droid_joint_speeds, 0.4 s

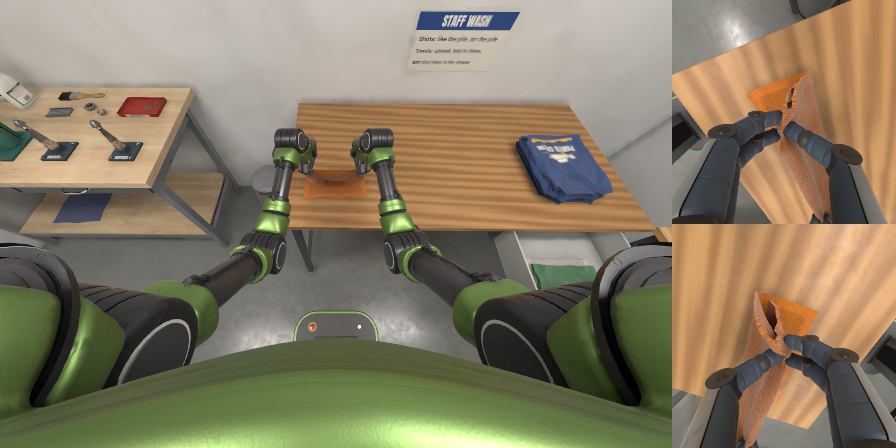R joints -10 29 78 11 -65 163, 707 -96 951, 6 0 -100, -90 -43 -6, 0, tips 0 -8 142, 12 8 144, -12 8 144. L joints -9 29 78 11 -65 162, 707 106 952, 6 0 -100, 90 -43 5, 0, tips 0 8 142, 12 -9 145, -12 -10 145. Torso joints 678. Base. Head 0 63. Camera 99 0 1663, 45 0 -89, 0 -100 0

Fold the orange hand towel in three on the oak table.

[0.00, 0.07, 0.23, 0.01, -0.30, 0.02, 1.00, 0.000, 0.000, 0.000, 0.000, 0.000, 0.000, 0.000, 0.000, 0.000, 0.00, 0.06, 0.25, 0.02, -0.28, 0.01, 1.00, 0.000, 0.000, 0.000, 0.000, 0.000, 0.000, 0.000, 0.000, 0.000, 0.000, 0.000, 0.000, 0.000, 0.00, 0.00]
